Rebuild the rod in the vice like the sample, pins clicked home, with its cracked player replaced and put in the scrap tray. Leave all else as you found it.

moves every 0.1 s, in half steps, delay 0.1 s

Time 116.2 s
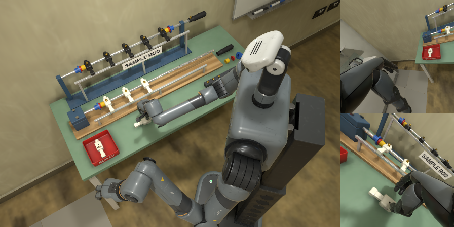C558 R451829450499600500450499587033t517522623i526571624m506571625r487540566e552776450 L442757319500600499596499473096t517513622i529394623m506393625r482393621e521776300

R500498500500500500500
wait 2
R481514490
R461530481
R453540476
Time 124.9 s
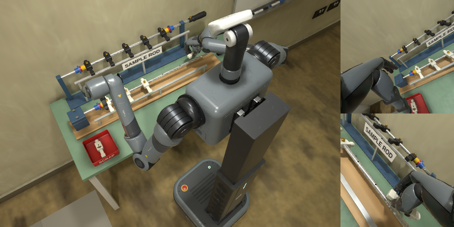C558 R519810541498600498423499563013t516531623i525563625m506559625r487542557e616757481 L410757424500600499564499423096t517513622i529394623m506393625r482393621e464776363

R553508519498462500500
R553508517498464500500
R553508517498464502500
R553508517500462502500
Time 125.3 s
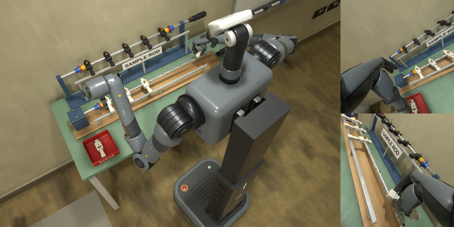C558 R531812545499600497408500539013t516531623i525563625m506559625r487542557e623745485 L410757424500600499564499423096t517513622i529394623m506393625r482393621e464776363

R553506519500462500500
R553508517498462500500
R551508518498462500500
R550508516498462500500
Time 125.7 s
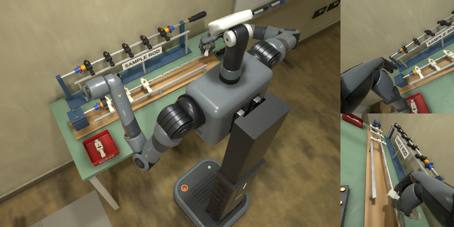C558 R542814549499600497401499512013t516531623i525563625m506559625r487542557e625739488 L410757424500600499564499423096t517513622i529394623m506393625r482393621e464776363

R550508516498462500500
R551508518498462500500
R551508518500462500500
R550508516500462500500
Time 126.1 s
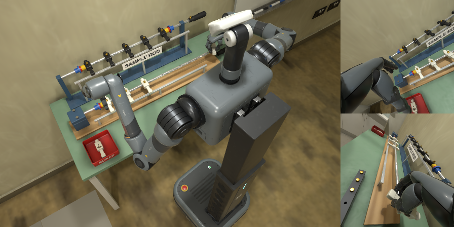C558 R553816553499600496401498484013t516531623i525563625m506559625r487542557e621740490 L410757424500600499564499423096t517513622i529394623m506393625r482393621e464776363

R550512516498462500500
R548518516498464500500
R547530518500466500500
R542540515500468498500
